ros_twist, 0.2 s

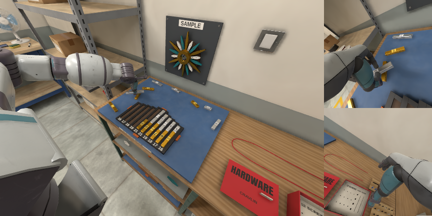R 556 -414 320, 0 0 -100, 100 0 0, 119, tips 21 -14 152, 30 130 154, 6 130 155. L 612 658 75, 2 3 -100, -64 -77 -3, 5, tips 24 -40 133, 27 -74 136, 9 -55 79. Base. Head 39 44. Camera 167 51 620, 56 45 -70, 63 -78 0

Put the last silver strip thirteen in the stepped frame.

right_twist: {linear: {x: 0.000, y: 0.000, z: 0.000}, angular: {x: 0.00, y: 0.00, z: 0.00}}
right_gripper: {position: 0.119}
right_thumb: {thumb_x: 0.000, thumb_y: 0.000, thumb_z: 0.000}
right_index: {index_x: 0.000, index_y: 0.000, index_z: 0.000}
right_middle: {middle_x: 0.000, middle_y: 0.000, middle_z: 0.000}
left_twist: {linear: {x: -0.016, y: -0.069, z: -0.001}, angular: {x: -0.01, y: -0.01, z: -0.71}}
left_gripper: {position: 0.000}
left_thumb: {thumb_x: 0.000, thumb_y: 0.000, thumb_z: 0.000}
left_index: {index_x: 0.000, index_y: 0.000, index_z: 0.000}
left_middle: {middle_x: 0.000, middle_y: 0.000, middle_z: 0.000}
cmd_vel: {linear: {x: 0.000, y: 0.000}, angular: {z: 0.00}}
head: {pan: 0.00, tilt: 0.00}
